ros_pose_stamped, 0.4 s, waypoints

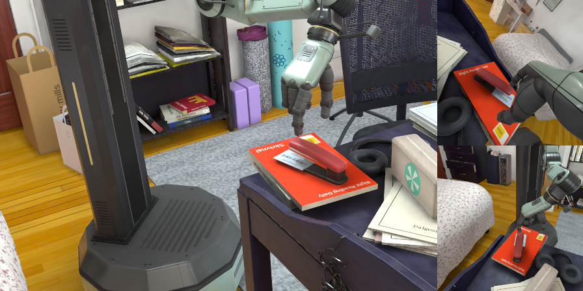R 621 -411 878, 0 0 -100, -44 -90 0, 52, tips 19 6 149, 21 104 150, 8 52 89, -13 49 80. Camera 834 -1582 1438, -31 84 -46, 95 30 -9
pose: {position: {x: 0.6207, y: -0.4114, z: 0.8777}, orientation: {x: 0.974, y: -0.227, z: -0.001, w: 0.002}}
gripper: {position: 0.0524}
thumb: {thumb_x: 0.0194, thumb_y: 0.0065, thumb_z: 0.1488}
index: {index_x: 0.0210, index_y: 0.1036, index_z: 0.1503}
middle: {middle_x: 0.0078, middle_y: 0.0523, middle_z: 0.0893}
ring: {ring_x: -0.0134, ring_y: 0.0485, ring_z: 0.0796}

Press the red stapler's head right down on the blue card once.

pose: {position: {x: 0.5994, y: -0.3916, z: 0.9413}, orientation: {x: 0.974, y: -0.227, z: 0.002, w: 0.003}}
gripper: {position: 0.0683}
thumb: {thumb_x: 0.0194, thumb_y: -0.0027, thumb_z: 0.1488}
index: {index_x: 0.0196, index_y: 0.1160, index_z: 0.1504}
middle: {middle_x: 0.0077, middle_y: 0.0523, middle_z: 0.0895}
ring: {ring_x: -0.0139, ring_y: 0.0487, ring_z: 0.0796}
